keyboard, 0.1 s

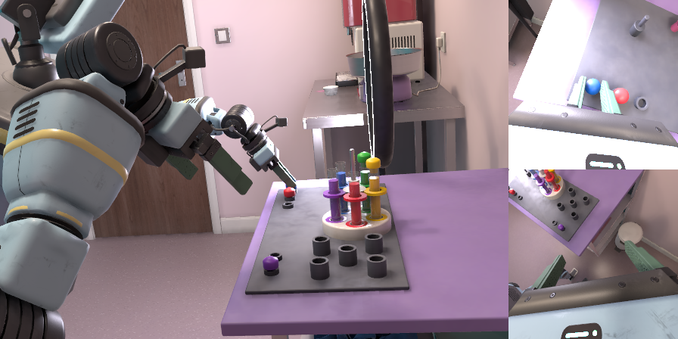R -76 204 740, 48 79 39, 63 0 -77, 110. L 47 444 1471, 57 82 -1, -2 0 -100, 27. Camera 482, -3 26 96, 99 11 0

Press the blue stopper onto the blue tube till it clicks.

L> x9
